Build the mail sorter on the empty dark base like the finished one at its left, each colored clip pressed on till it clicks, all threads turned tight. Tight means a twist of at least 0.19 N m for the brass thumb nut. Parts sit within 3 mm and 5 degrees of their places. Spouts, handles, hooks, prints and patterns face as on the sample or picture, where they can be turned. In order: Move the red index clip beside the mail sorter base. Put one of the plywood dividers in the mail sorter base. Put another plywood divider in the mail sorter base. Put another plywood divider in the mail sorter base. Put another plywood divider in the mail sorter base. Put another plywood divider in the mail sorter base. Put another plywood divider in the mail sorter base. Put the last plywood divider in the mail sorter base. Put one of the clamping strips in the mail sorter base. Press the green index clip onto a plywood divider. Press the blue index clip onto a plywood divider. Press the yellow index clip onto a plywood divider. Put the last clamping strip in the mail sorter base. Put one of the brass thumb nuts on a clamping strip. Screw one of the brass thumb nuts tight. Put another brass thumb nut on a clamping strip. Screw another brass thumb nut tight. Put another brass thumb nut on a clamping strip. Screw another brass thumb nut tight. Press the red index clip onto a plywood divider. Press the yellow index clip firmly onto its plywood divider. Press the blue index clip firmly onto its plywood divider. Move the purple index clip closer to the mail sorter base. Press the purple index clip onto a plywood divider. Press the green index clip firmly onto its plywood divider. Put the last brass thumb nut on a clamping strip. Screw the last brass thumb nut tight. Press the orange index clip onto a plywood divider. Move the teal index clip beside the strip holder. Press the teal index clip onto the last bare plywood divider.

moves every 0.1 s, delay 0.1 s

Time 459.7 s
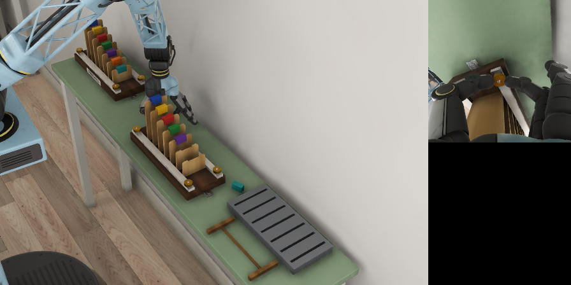C540 R460811654503600493599498511017t500478657i530595676m500519660r470603673e442650592

R501500500501519499500
R500500500500508499500
hold
hold
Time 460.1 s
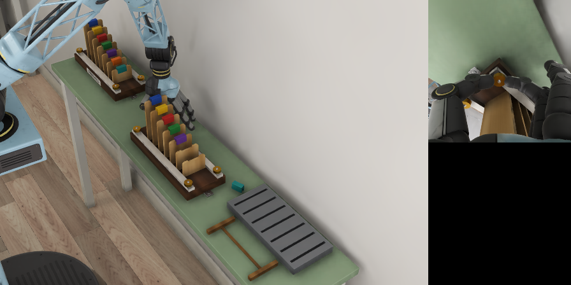C540 R460811654501600493599498484018t500478657i530595676m500519660r470603673e440649594

hold
R501500500500502500500
hold
hold
hold
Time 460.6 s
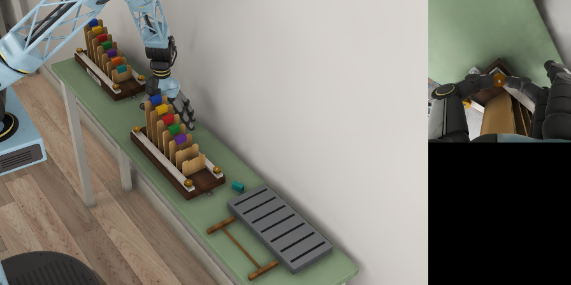C540 R460811654501600493599498484018t500478657i530595676m500519660r470602674e440649593

Rt500515492m500475485r500504497
Rt500506497m500489495r500502499
Rt500499500m500499500r500501500
Rm500501500
R500501500t500499500
Rm500501500r500499500
Rt500498500i500504498m500503500r500502499
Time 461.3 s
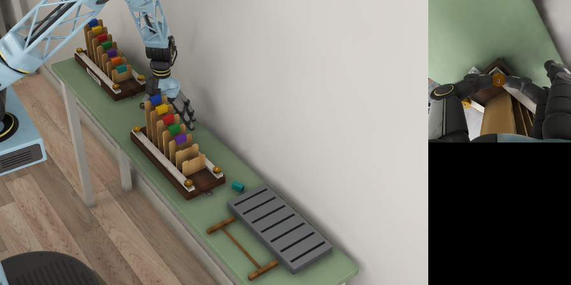C540 R460811654501600493599498483021t500476658i530595676m500521660r470603673e440649593

Rt500494500i500511494m500507500r500508495
Rt500494500i500517491r500515490
Ri500516490m500504499r500509493
Rt500499501i500515490m500501500r500512490
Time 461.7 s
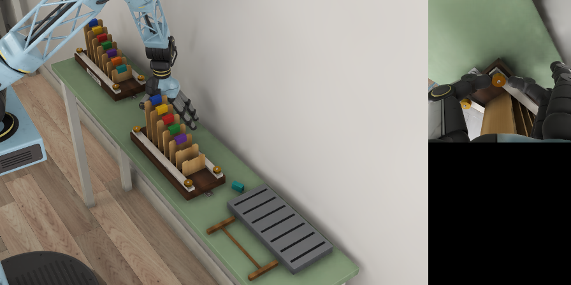C540 R460811654501600493599498483033t500471657i530610668m500527660r470613667e440649594

Rt500501501i500513490m500499500r500509492
R500499500t500500501m500501500r500510491
R500494500t500496500i500507495m500504500r500508493
R499489501500501500500t500493500m500508500r500508494
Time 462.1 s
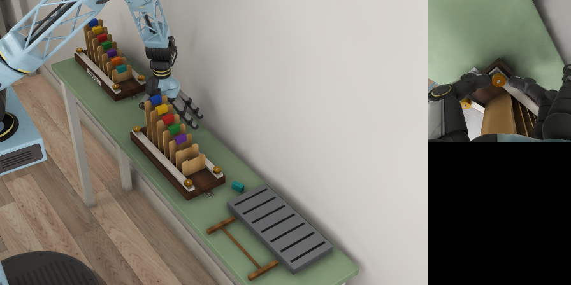C540 R460811654501600493598498483034t500470658i530623659m500528660r470617664e440649593

R497489508501506498500t500490505m500510505r500507494
R494493517502511496500t500488510m500511510r500507493
R492496524503515495500t500489514m500510514r500504497e486492521
R491497526503517495500t500489513m500510513
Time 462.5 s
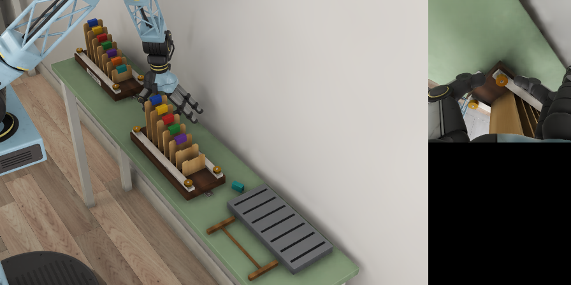C540 R459808658504600495596495473056t500460664i530625657m500539667r470623658e436646596

R491498526504518495500m500507509
R490499528504518494500m500504504
R490498528504518494500
R490497528503519494500
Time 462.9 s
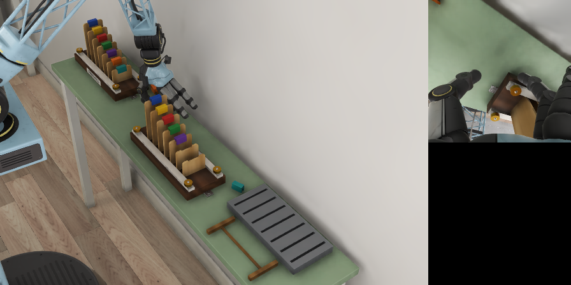C540 R454807671511599499583490446075t500450676i530625657m500548678r470625657e426642611

R491498527503519494500e474496533
R490499528503518494500t500500499e473497533
R491499528504518494500t500499500e472498533
R490498528504518493500t500499500e470499533
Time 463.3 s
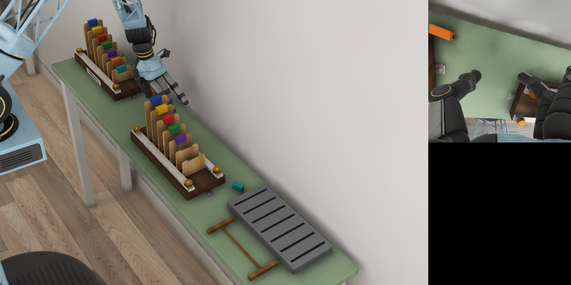C540 R451806683518598500565488425075t500450675i530625657m500548678r470625657e416641624

R490498527503519493500e469500532
R490498527503519494500
R491498528504518494500
R491499527504518494500
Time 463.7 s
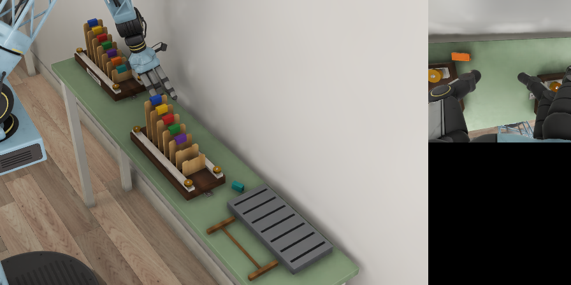C540 R447805694526596499542488410075t500450675i530625657m500548678r470625657e404642637

R492499524503516495500e467505529
R493499520502513496500e462505530
R494498518502511496500e458505529
R494498517502511495500e456507529
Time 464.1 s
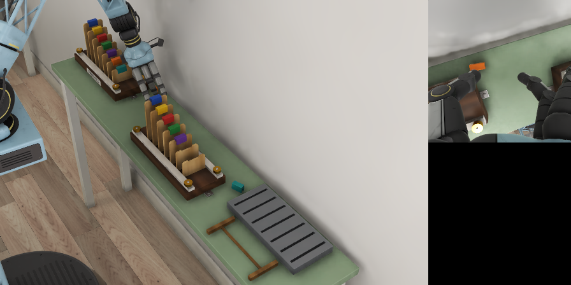C540 R444805702531595497524489404075t500450675i530625657m500548678r470625657e394644645

R494499518502512495500e455510529
R494501518502511496500e458513527
R496505512501507497500e471513520
R499507505501504498500e485510513
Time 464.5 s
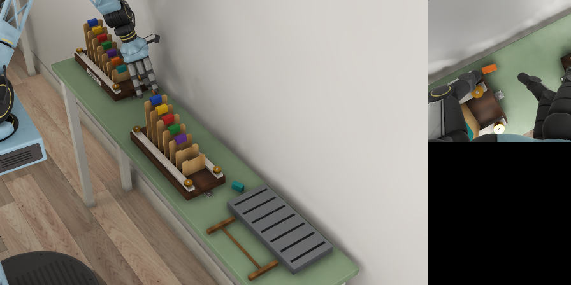C540 R441805710536593494507491401075t500450675i530625657m500548678r470625657e374649658

R501506500e494505507
R500502500500500500500e498502502
R499500500
hold
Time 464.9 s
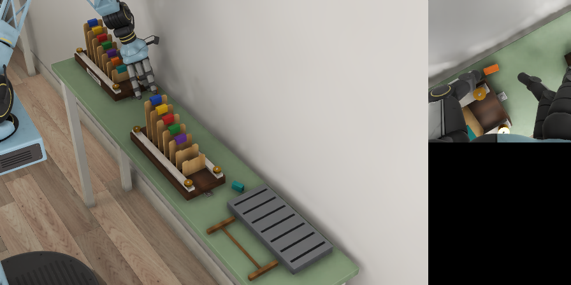C540 R441807710536593494506491401075t500450675i530625657m500548678r470625657e373650660

R500500500500501500500
R499501500500503502500
R498503501501507504500e506503501
R497505501501512506500e508505503
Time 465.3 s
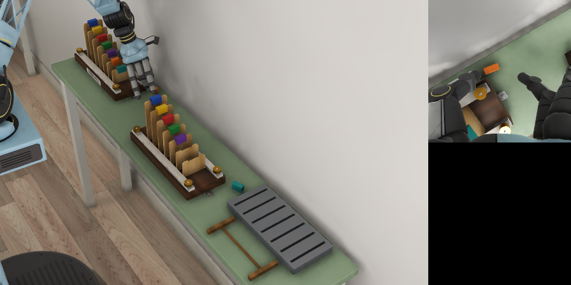C540 R441807710533594493501492400075t500450675i530625657m500548678r470625657e374651660

R495508501501515508500e509508504
R495508501501516509500e510509504
R495508501501515509500e509510504
R496509501501512507500e509510505
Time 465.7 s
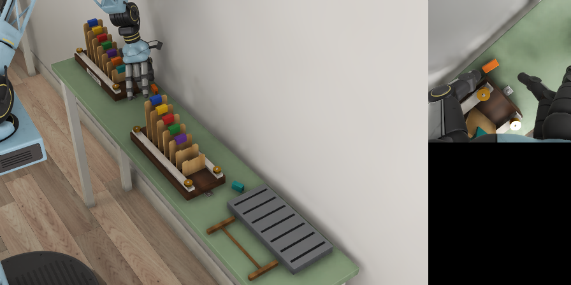C540 R439810710522597489483493402075t500450675i530625657m500548678r470625657e377653662

R497512501501509505500e507511506
R499513500e503510506
R500512499e500509506
Re499506504
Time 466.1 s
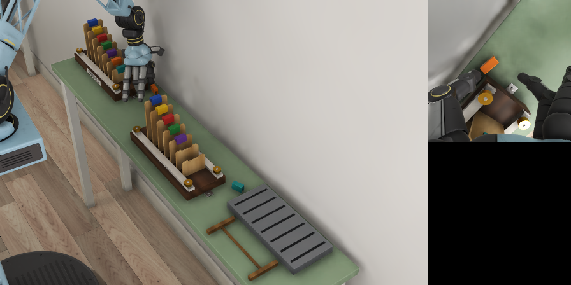C540 R438816710515598488473492404075t500450675i530625657m500548678r470625657e379658665

hold
R500499500
hold
R500500498
R503500493e497500501
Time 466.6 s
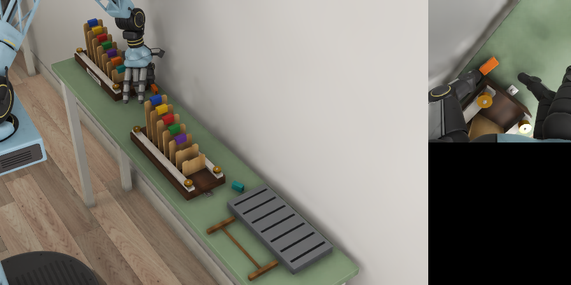C540 R438816710515598488473492404075t500450675i530625657m500548678r470625657e378659665

R507500487e494499502
R509500482e494498501
R510499480e495498500
R510499479e496498500
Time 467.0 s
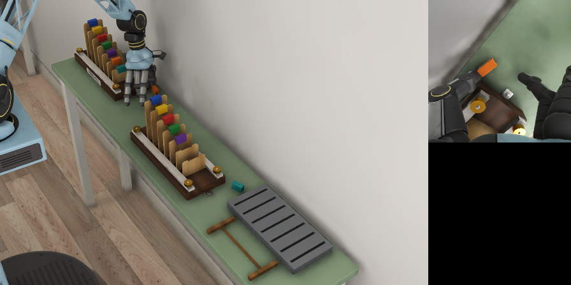C540 R440816706515598488474492404075t500450675i530625657m500548678r470625657e377658665

R510499480e497498500
R508500482e501498498
R507500486e504498497
R504500492e503499498
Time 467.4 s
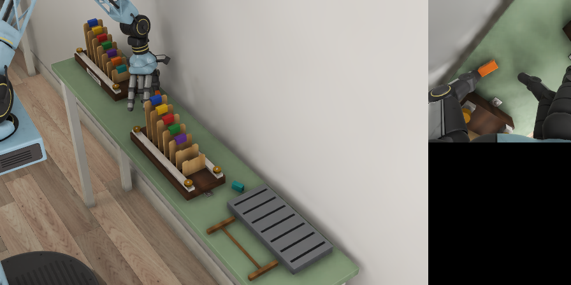C540 R444816697515598488474492404075t500450675i530625657m500548678r470625657e377657664

hold
hold
hold
R501493500
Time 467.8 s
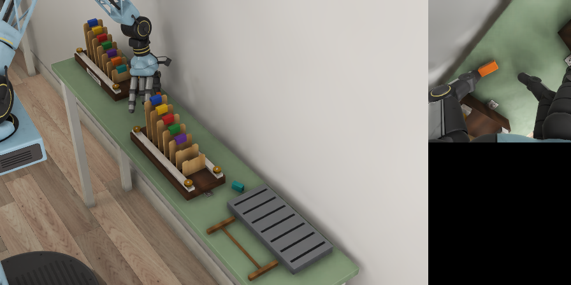C540 R445816696515598488474492404075t500450675i530625657m500548678r470625657e377657664

R501488500500499500500t500502500m500498500
R502487501501494498500t500505495m500495494
R503492502502490497500t500509490m500491489
R504495504502487496500t500511485m500490485
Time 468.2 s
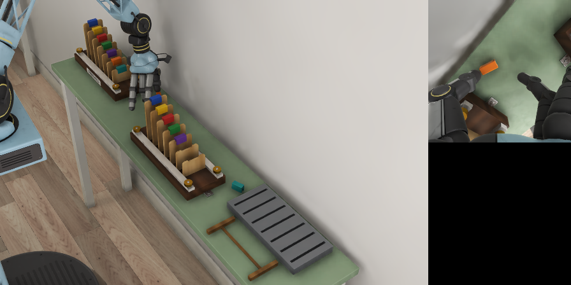C540 R445813696516598489477493403071t500451675i530625657m500546677r470625657e376654662

R505497503502486495500t500511486m500490487
R505497503502485494500t500510495i500498501m500493499r500498502
R505496504503485495500t500495505i500500499m500501499r500499500
R504496504503485495500t500496502i500501499m500499498r500500499
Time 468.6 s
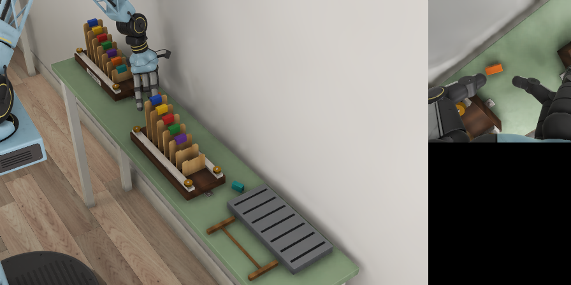C540 R448811698525597497498497400044t500466661i530623658m500533664r470624657e375651660

R505496503502485495500t500497498r500501499
R504497502502486495500t500503494
R505498503502487495500t500506497i500498502m500492496r500499501
R504503501502491497500t500513493i500493506m500482491r500494505
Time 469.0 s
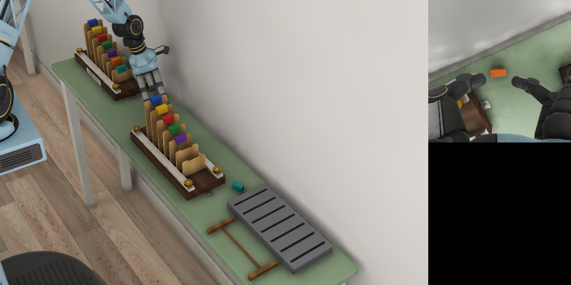C540 R449810700531595506519500402045t500464659i530625656m500532660r470625656e375648658

R502507501t500501499i500500501m500501500r500500501
R501507500501499499500r500502499
Ri500504497
R499500500500500500500
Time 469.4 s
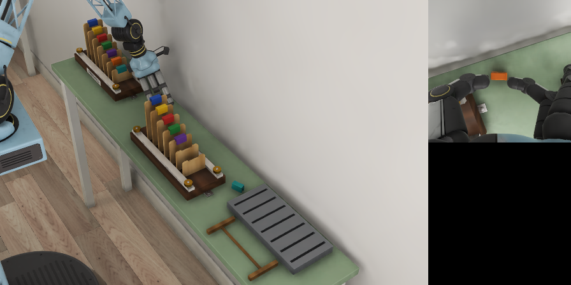C540 R450812700533594509525500403038t500467657i530623658m500529659r470624657e376649659

hold
hold
R500506500
R500512500t500498500m500499500
